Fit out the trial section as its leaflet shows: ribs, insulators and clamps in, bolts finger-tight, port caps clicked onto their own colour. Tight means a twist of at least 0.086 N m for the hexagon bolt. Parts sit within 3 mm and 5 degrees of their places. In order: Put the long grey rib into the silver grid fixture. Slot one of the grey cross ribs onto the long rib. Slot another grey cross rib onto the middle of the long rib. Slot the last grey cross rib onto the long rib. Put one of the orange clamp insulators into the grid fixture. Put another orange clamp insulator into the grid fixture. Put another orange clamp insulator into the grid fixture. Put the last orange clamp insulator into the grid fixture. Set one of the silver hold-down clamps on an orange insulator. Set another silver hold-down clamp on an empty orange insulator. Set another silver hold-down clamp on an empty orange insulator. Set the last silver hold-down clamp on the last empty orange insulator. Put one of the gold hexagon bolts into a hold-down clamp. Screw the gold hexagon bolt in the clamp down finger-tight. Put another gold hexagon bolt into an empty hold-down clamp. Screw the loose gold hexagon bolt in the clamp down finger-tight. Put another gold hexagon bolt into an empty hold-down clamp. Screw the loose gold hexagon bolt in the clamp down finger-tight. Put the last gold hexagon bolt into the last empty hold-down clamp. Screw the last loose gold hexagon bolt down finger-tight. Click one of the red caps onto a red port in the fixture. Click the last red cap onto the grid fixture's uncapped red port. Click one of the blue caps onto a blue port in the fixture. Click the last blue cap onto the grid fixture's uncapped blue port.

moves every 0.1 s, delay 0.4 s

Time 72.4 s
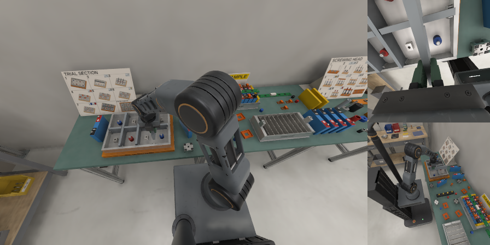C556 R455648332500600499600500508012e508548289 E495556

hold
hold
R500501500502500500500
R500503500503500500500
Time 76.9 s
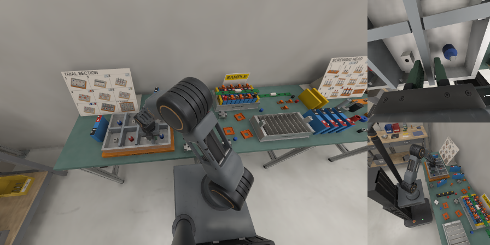C556 R452667332500600501599500511026e499555295 E495556

R509476509500499500540
R519472520500498500540
R529475531500497500540
R535483537500497499540
R538490540500496499540
R539495541500496500538
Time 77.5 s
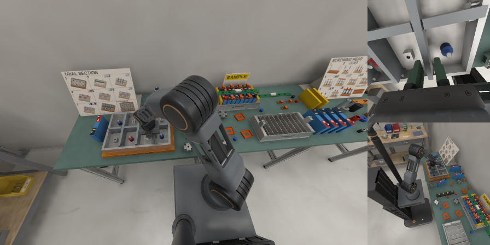C556 R454661333500600501599500511026e502553294 E495556

R540497542500496500500
R539500542500497499500
R538500542500497499500
R539500542501496500500
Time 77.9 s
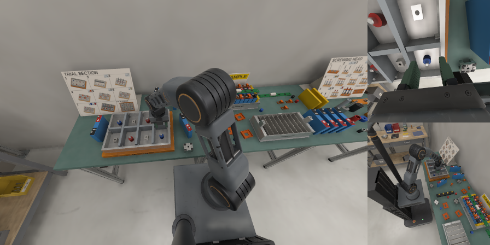C556 R467653348500600501599500516048e510550297 E495556

R540500542501496500500
R539500541500496499500
R538500542500497499500
R538500542501497500500
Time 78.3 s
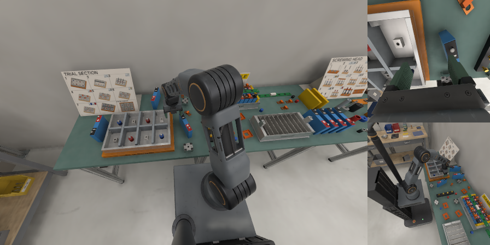C556 R483653366500600500598500521077e516553305 E495556

R539501541501496500500
R539501541500496500500
R539502542500496499500
R539504542500497499500
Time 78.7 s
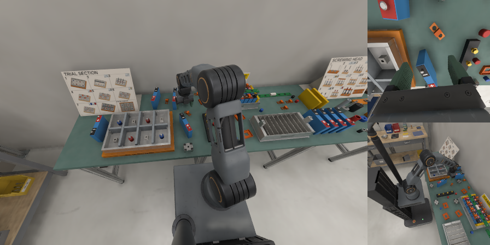C556 R500652383500600500596500527077e522558314 E495556

R538510541501497500500
R537516539501497500500
R532526534500497500500
R525536527500497499500
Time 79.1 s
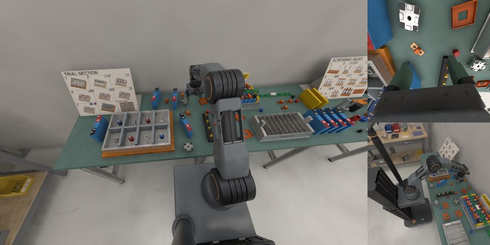C556 R516653401500600500595500532077e528567325 E495556

R515538518
R506532509
R501521502501500500500
R500510500
